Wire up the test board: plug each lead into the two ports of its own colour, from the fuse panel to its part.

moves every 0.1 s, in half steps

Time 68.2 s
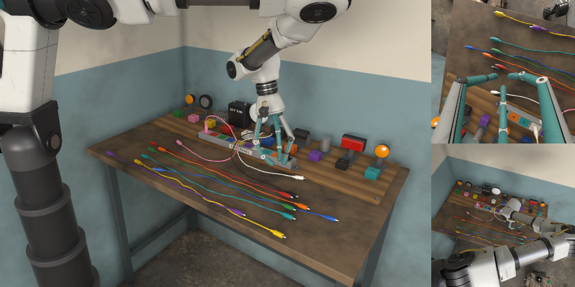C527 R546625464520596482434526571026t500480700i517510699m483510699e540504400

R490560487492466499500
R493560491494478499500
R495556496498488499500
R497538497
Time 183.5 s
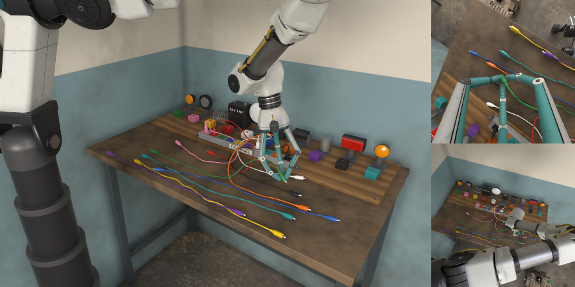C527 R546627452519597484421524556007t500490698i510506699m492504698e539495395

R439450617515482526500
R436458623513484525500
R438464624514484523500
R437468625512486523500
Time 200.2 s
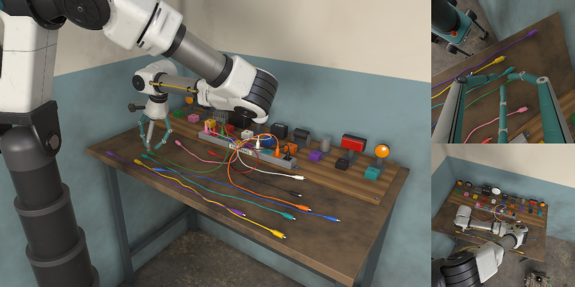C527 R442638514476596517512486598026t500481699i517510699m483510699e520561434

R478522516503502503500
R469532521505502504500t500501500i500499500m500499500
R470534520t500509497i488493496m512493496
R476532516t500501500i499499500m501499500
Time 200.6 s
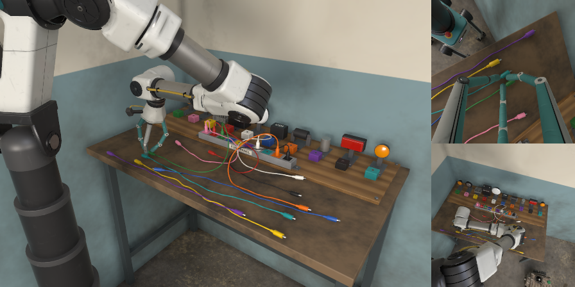C527 R438642517474595519513484598009t500489698i509505697m491505697e517565435

R482528512t500506498i492496497m508496497
R488522508502500501500t500496502i505503502m495503502
R492518503
R496516498
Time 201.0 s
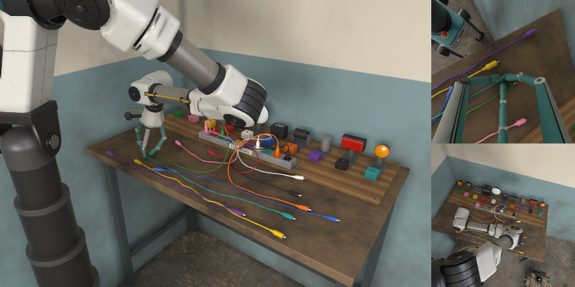C527 R436646518474595520513484598016t500486699i512507699m488507699e515567436

R496514498i502501501m498501501
R496512500t500499500
R493508501
R492508503
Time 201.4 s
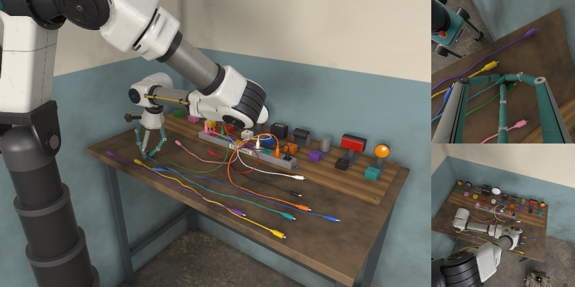C527 R435647519474594520513483598017t500484700i512506698m487508699e514568436

R489508504
Ri503503503
hold
hold
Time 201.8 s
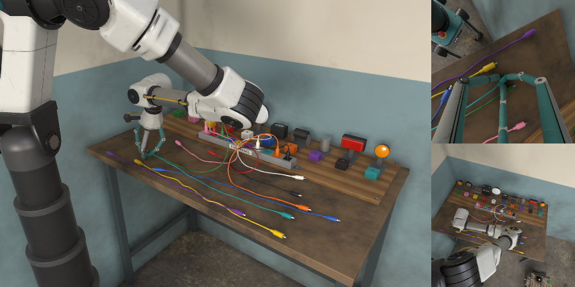C527 R434648520473594520513483598019t500485699i514508700m487507699e513569437

Ri500501502
hold
hold
R499504497501500503500t500505500i499500500m504498500
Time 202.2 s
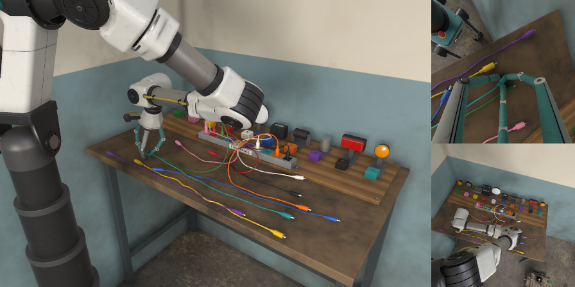C527 R434648520473594520513483598019t500485699i514508700m487507699e513569437

R500506496504500506500
Rt500505500i499499499m504498500
Rt500503499i492495498m505497498
Rt500505497i488492496m508495496
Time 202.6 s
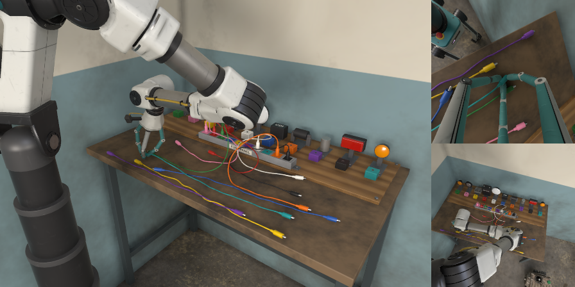C527 R434648519471593522514482597013t500489699i514509699m490506699e514568435

R501500498500500500500i487492496m508494496
R502486496t500507497i487492496m509495496
R502468494t500508498i486492496m510495496
R505446493t500509497i486491495m512495495
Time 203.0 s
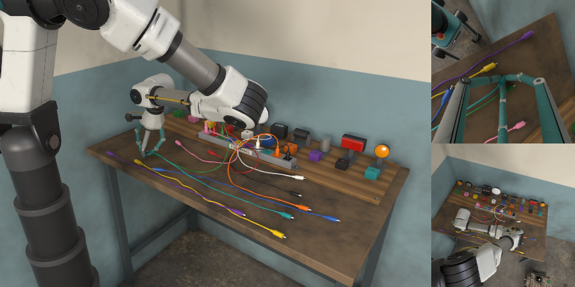C527 R435646519470593522514482597011t500489699i511508700m491505699e515568435

R504432495t500507497i489492495m510496496
R502444494t500507498
Ri488492495
hold
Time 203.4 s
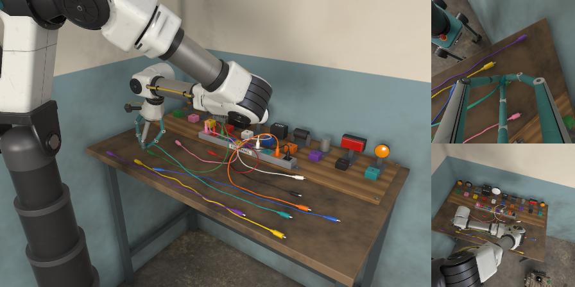C527 R436638519471593522514482597010t500489698i512507700m491505698e517565435

hold
hold
hold
R498494499t500509497i485491494m512495496
R498492499t500515494i478487490m519491492
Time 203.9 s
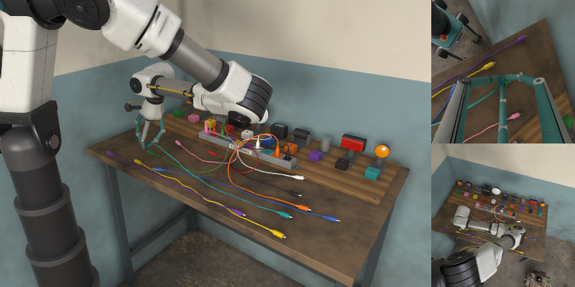C527 R436638519471593522514482597010t500489698i512507699m491505698e517565435

R498490499i477486489m520490491
R498488499
hold
R498490499
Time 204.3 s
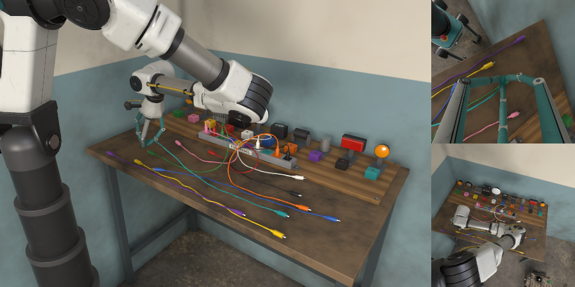C527 R436636519471593522514482597008t500491698i511506699m492505698e518564435

hold
hold
hold
hold
R511474496498502499500
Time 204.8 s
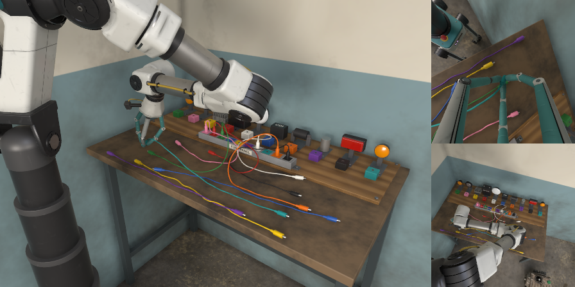C527 R436636519471593522514482597008t500491698i511506699m492505698e518564435

R529452493495506496500e526462500
R559434490489510491500
R584432486484514487500
R607440485481516483500
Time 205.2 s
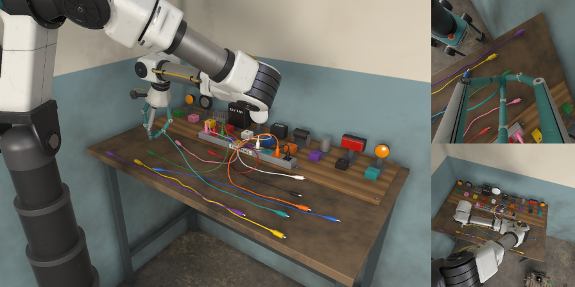C527 R445627517476595518519486597008t500491698i511506699m492505698e522558436

R621448482481516483500
R629456484481516483500
R632460483483514484500
R633468483483514484500
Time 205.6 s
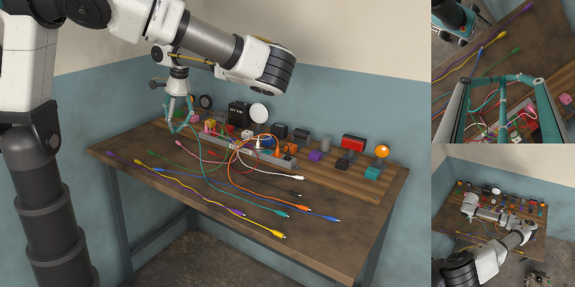C527 R466621514486598510526494596008t500491698i511506699m492505698e529547433

R635472484483514484500
R635476484484514487500
R637478485484514487500
R636482487483514484500
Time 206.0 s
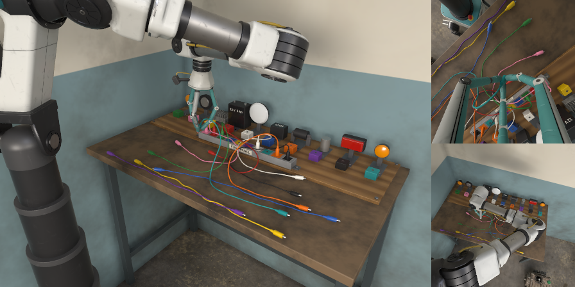C527 R486618512493600503532499595008t500491698i511506699m492505698e534538429

R638484488483514484500
R637488490483516484500
R637490490481516483500
R637494491480518481500
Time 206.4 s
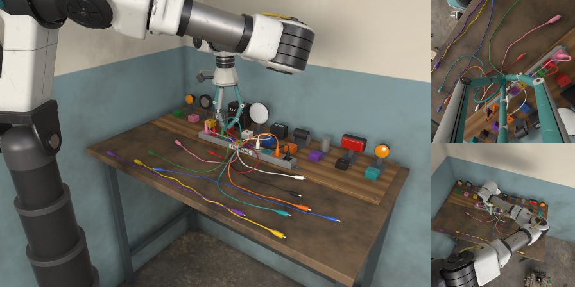C527 R511616510502600493541506591008t500491698i511506699m492505698e536534427

R637496496478518480500
R632502498477520477500t500515495i475485488m522488490e492506534
R624508501475522476500t500514495i476486488m520488491e487514546
R607514505474524474500t500516494i473484486m523487489
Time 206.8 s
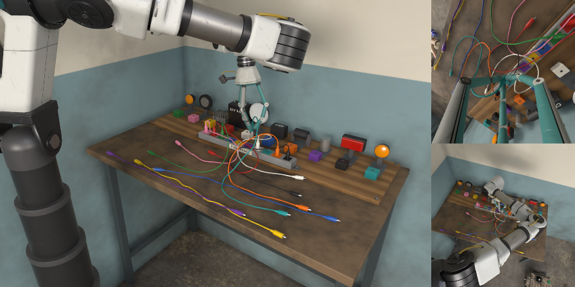C527 R533617509511597480552512585008t500491698i510506699m492504698e535534432

R590518508472524473500t500519492i470482484m526486487
R565526511479518478500t500520492i469482484m528485486
R544528508487510486500
R524522504i470481483
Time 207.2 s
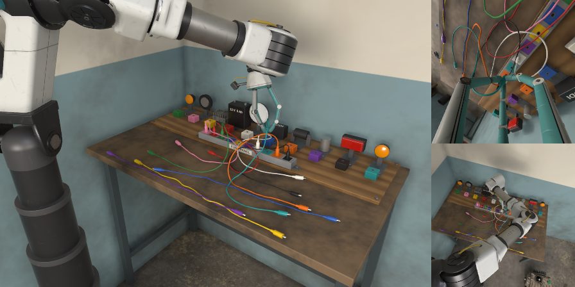C527 R544621510518593468561515578007t500491697i510506699m492504698e530539441

R511512500t500513496i478486489m519490492
Rt500512496m518491492
hold
hold
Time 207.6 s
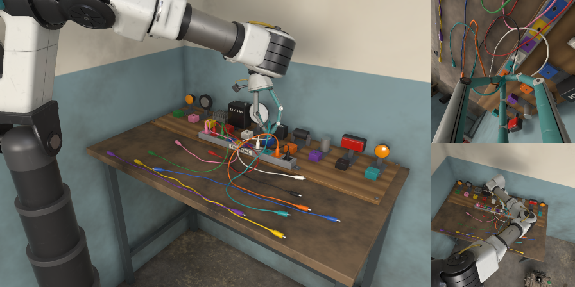C527 R546622510519592467561515578008t500490698i510506699m492504698e530540443

hold
hold
hold
R496496498
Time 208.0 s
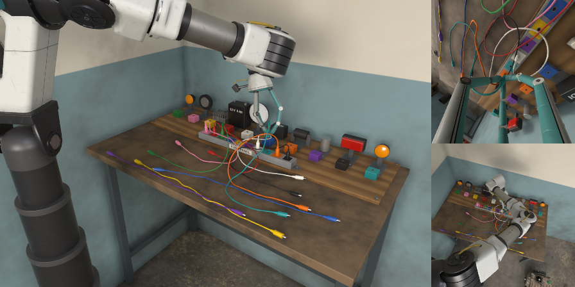C527 R546622510519592467561515578008t500490698i510506699m492504698e530540443

hold
hold
R495496496498486504500
R493498495497472507500
R493498495495458511500
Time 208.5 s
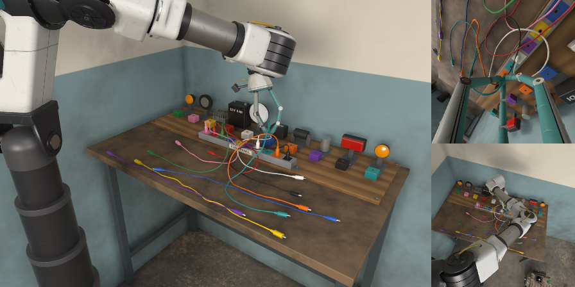C527 R545622510520593468557516581008t500490698i510506699m492504698e530540442

R493500495495452511500
R495502496495452511500
R493504495495452511500
R493504495496452514500
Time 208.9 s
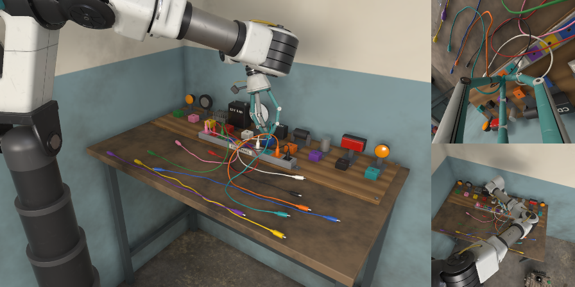C527 R545623510522593471533521592008t500490698i510506699m492504698e531539440

R495506496494450513500
R498506495495450511500
R495508496495450511500
R495508496495452511500
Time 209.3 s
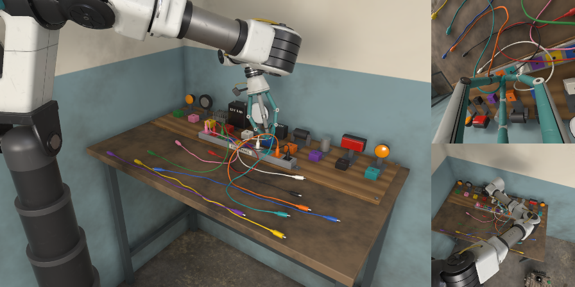C527 R545624510523594474509525596008t500490698i510506699m492504698e532538438

R495510496497452512500
R497510497495452511500
R497510497495450511500
R497510497494450513500
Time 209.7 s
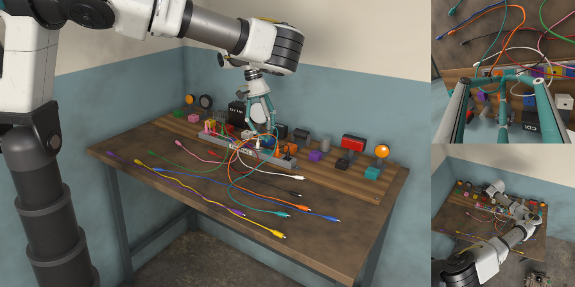C527 R545627510524595478479527594008t500490698i510506699m492504698e533537436

R497512497496450514500
R497512497496452514500e507488490
R497514497495454511500
R499520497497466507500
